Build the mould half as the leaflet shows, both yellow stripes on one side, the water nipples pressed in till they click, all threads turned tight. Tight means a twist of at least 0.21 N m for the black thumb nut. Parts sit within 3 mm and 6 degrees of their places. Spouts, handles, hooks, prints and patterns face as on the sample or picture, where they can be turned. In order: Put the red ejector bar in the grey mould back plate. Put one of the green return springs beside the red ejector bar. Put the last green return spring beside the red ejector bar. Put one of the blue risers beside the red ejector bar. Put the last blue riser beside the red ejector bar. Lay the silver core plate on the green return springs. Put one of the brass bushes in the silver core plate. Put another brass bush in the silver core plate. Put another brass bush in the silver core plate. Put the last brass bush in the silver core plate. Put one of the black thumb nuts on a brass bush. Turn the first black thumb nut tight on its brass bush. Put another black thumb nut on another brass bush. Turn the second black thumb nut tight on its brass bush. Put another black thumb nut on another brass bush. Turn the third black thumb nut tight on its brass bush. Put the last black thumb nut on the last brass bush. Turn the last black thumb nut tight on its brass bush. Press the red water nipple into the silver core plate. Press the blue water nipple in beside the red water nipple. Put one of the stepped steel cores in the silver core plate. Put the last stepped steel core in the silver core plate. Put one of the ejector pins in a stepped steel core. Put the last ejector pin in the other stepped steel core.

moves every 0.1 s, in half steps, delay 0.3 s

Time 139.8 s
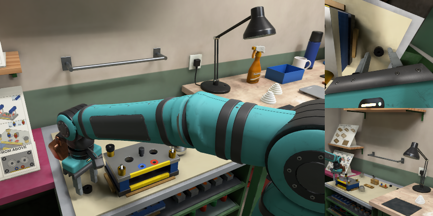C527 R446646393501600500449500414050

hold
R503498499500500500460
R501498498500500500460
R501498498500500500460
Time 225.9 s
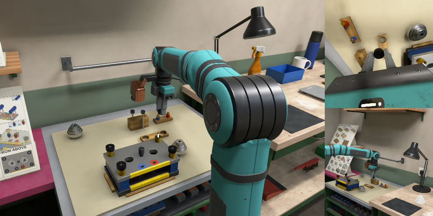C527 R503621473498600496558498418029

R493470373491414505500
R493484387491412505500
R495500407490414507500
R495514440491430505500
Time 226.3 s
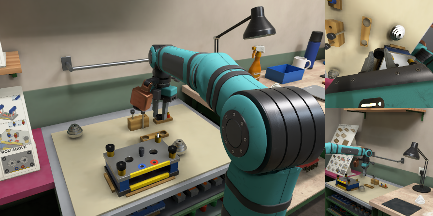C527 R502615450500600492591497458029

R497520468491448505500
R498516486495470502500
R501510494497484501500
R502504496500492500500
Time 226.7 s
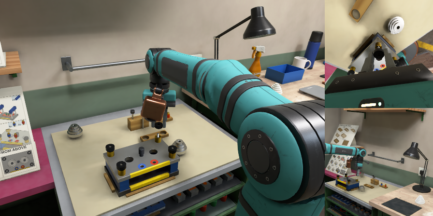C527 R501617438501599487600499503029

R502500496
hold
hold
hold
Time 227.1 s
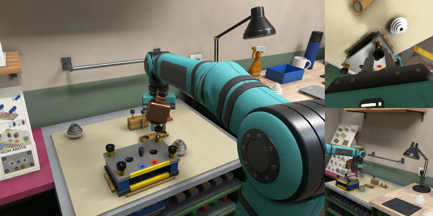C527 R501619437502599486599499511029

hold
R501500498
R501504498
R501508498
R501508498
R501508498
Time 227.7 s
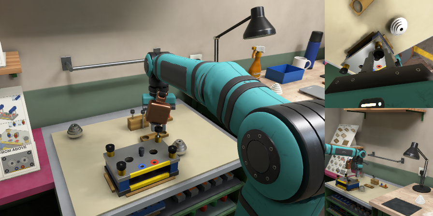C527 R501619437502599486599499511029

R499508497
R499510497
R499510497
R501508498
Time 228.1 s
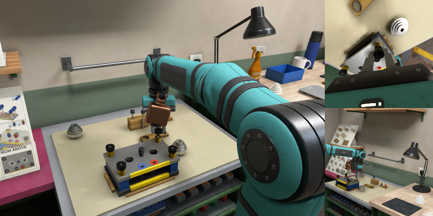C527 R501621437502599486599499511029

R501506498
hold
R501500498
hold
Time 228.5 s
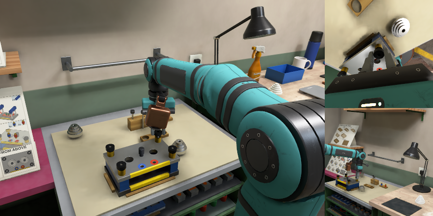C527 R501623437502599486599500511029

hold
R501500498502546501500
R501500498502592501500
R501500498500626500500
R501500498500632500500
R501500498500632500500
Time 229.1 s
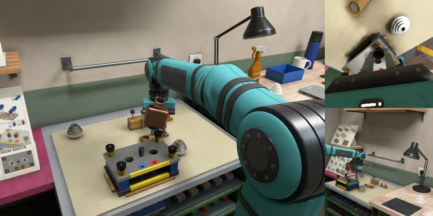C527 R501623437498599486599500487029

R501500498500632500500
R501500498500634500500
R501500498500634500500
R501500498500632500500
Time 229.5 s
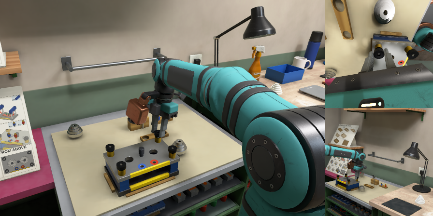C527 R500623437489599491558500419029

R503500499500628500500
R503500499501624498500
R503500499501622498500
R503500499500622500500
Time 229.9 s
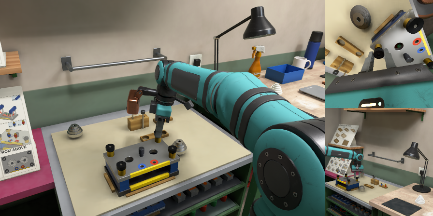C527 R500623437486599502480500402029

R503500499500622500500
R504500497500622500500
R502500496500620500500
R502500496500620500500
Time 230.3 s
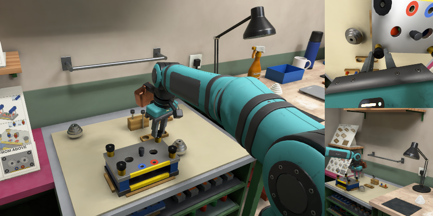C527 R500623438492599511418500443029

R502500496500620500500
R502500496500622500500
R502500496500622500500
R502500496500624500500
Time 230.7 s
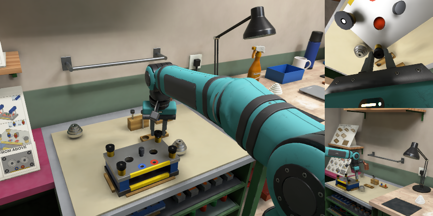C527 R501623438502599514401500514029

R502500496500628500500
R502500496498632499500
R502500496500632500500
R502500496500632500500
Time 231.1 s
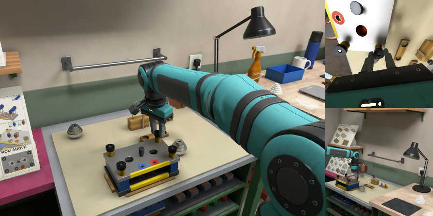C527 R501623438511599509439500579029

R502500496500632500500
R502500496500632500500
R500500496500632500500
R499502497500626500511
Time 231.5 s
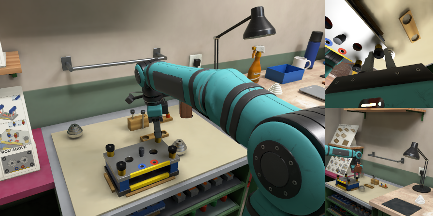C527 R501623437514599498517500599029

R501502498500588500500
R501500498
hold
R499496497500494500500
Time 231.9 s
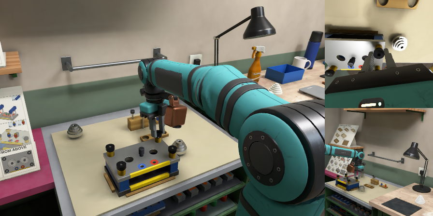C527 R501624437509599489580500560040

R501498498499454502500
R501498498501412503500
R501498498503382504500
R501496498503372504500
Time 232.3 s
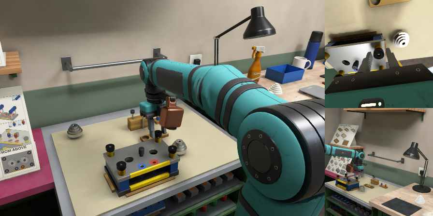C527 R501624437509599489578500563040

R501498498501370503500
R501498498501370503500
R501498498501370503500
R501496498501370503500
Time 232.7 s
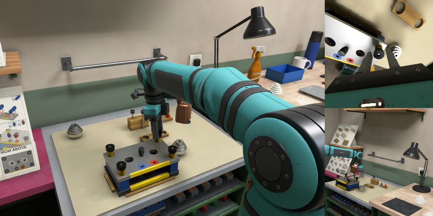C527 R501624437511599498513500599040

R501498498499372502500
R499498497499376502500
R499498497498376504500
R501496498498376504500
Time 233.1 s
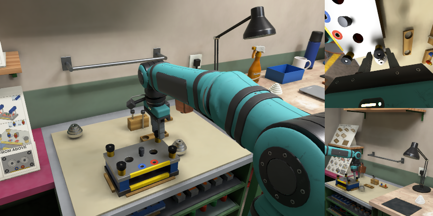C527 R501624437508600506436500577040

R501498498497376501500
R501498498497378501500
R501498498497378501500
R501498498498376499500
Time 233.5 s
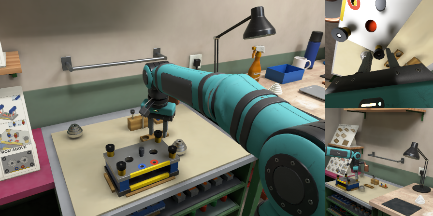C527 R501624437501600508401500510040

R501496498498374499500
R501496498498372499500
R501498498498372499500
R501498498499372497500
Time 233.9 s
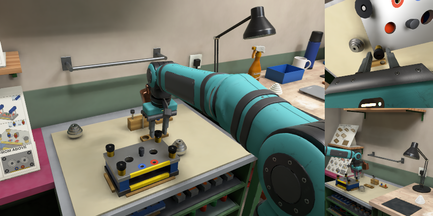C527 R501624437496600505422500437040

R501498498499370497500
R501496498499370497500
R501498498499370497500
R501498498502370496500
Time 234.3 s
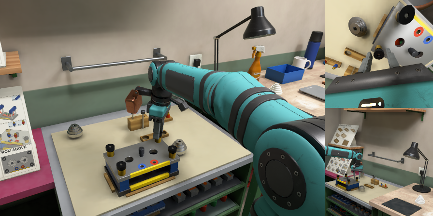C527 R501624437496600501491500400040

R501498498502370496500
R502498496502372496500
R501498498501372498500
R501498498503372499500
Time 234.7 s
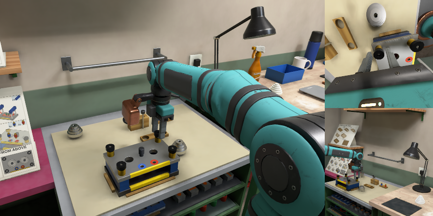C527 R501624437498600499567500426040

R501498498503392499500
R501498498503428499460
R501498498500464500500
R501496498500486500500
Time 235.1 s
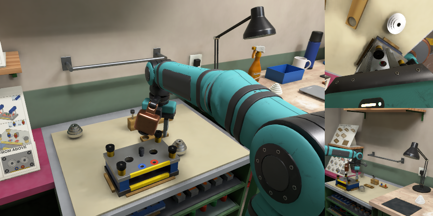C527 R501624437500600500600500494040

R501496498500494500500
hold
R501496498500500500500
hold
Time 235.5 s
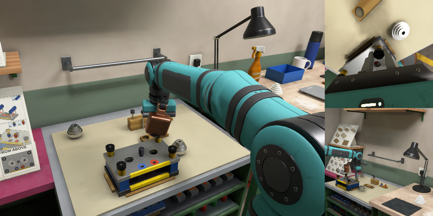C527 R501624437500600500599500511029

hold
R501498498500546500500
R501498498500592500500
R501498498500624500500
R501498498500630500500
R501498498500632500500
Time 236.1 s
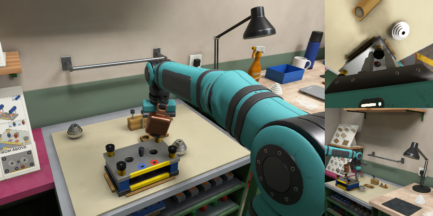C527 R501624437500600500600500496029

R501498498500632500500
R501498498500632500500
R501498498500632500500
R502498496500632500500
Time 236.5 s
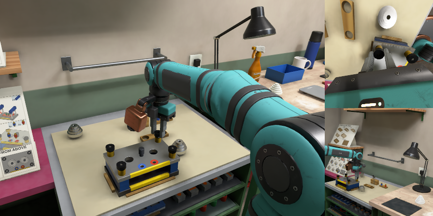C527 R501624437500600500566500425029

R502498496500632500500
R502498496500632500500
R502498496500632500500
R502498496500632500500
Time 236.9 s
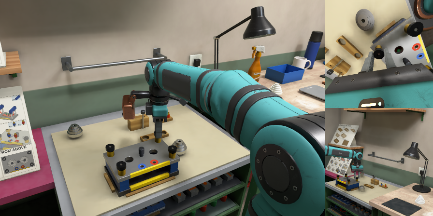C527 R500624437500600500489500401029

R502498496500630500500
R502498496500630500500
R502498496500632500500
R502498496500632500500
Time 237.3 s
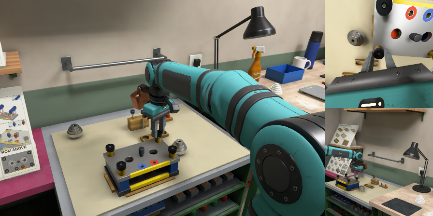C527 R501624437500600500419500441029

R502498496500632500500
R502498496500632500500
R502498496500632500500
R502498496500632500500
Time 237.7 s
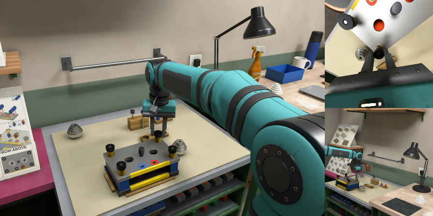C527 R501624437500600500402500519029

R502498496500632500500
R502498496500632500500
R501498498500632500500
R501498498500630500500
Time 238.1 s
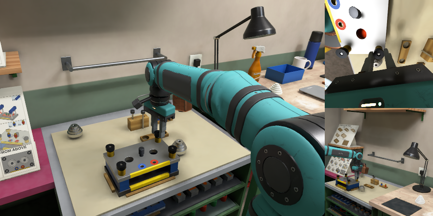C527 R501624437500600500448500585029

R501498498500630500500
R501498498500632500500
R501498498500624500511
R501498498500586500500
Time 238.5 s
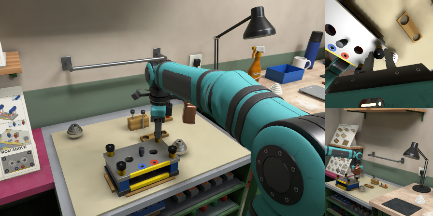C527 R501624437500600500528500596029

R501498498500542500500
hold
R501498498500494500500
R501498498500454500500
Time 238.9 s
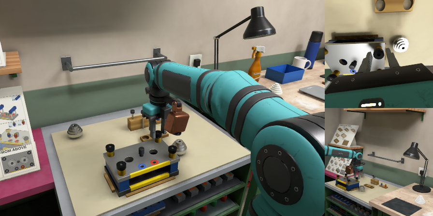C527 R501624437500600500581500558040

R501498498500412500500
R501498498500382500500
R499498497500372500500
R499498497500370500500
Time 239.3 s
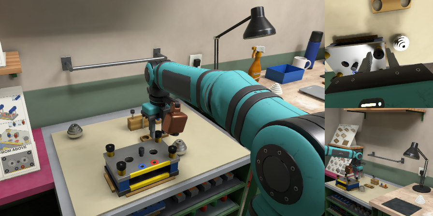C527 R501624437500600500573500568040

R501496498500370500500
R502496496500370500500
R502498496500370500500
R501498498500370500500
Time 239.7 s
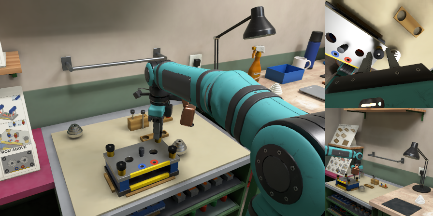C527 R501624437500600500502500600040

R501498498500370500500
R501498498502370501500
R501498498501370503500
R501498498499370502500
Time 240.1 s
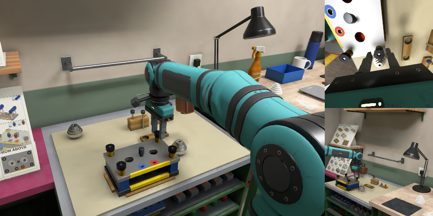C527 R501624437500600500429500570040

R501498498500370500500
R501498498500372500500
R502496496502372501500
R501496498500370500500
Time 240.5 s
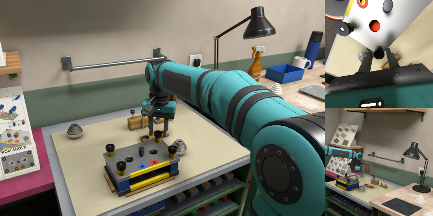C527 R501624437500600499400500496040

R501498498500370500500
R501498498499370502500
R501498498499370502500
R501498498499370502500
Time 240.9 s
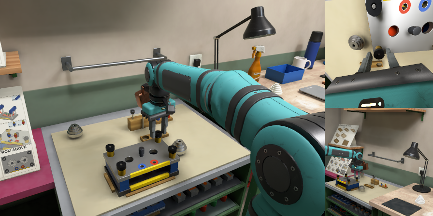C527 R501624437500600500434500424040

R501498498500372500500
R501498498500372500500
R501498498500370500500
R501498498500370500500
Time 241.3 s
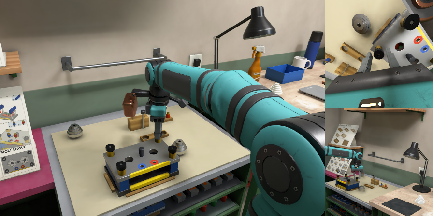C527 R501624437500600500510500401040

R501498498500370500500
R501498498500370500500
R501498498500376500500
R501498498500408500500
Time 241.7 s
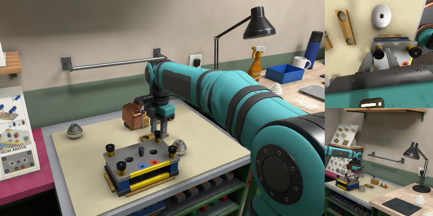C527 R501624437500600500579500439040

R499498497500444500460
R499498497500474500500
hold
hold
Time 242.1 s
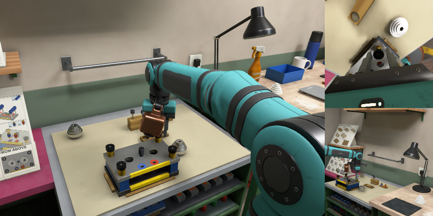C527 R501624437500600500600500503040

hold
R501498498500500500500
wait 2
R501498498500546500500
R501498498500592500500
R501498498500624500500
